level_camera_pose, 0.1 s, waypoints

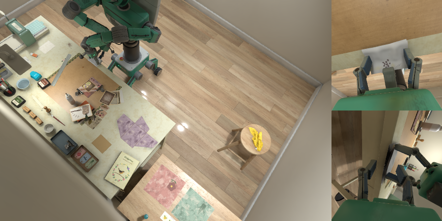R -437 1534 1091, -55 51 -67, -32 -86 -39, 51. L -460 1533 1063, 3 100 3, -77 0 64, 78. Base. Camera 2294, 8 92 38, 100 -9 0
R391884523445551433468414461051 L385883516503600503423500564078 B500500500

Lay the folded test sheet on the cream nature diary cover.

R391883523444550434468413461011 L385883516503600503422500562078
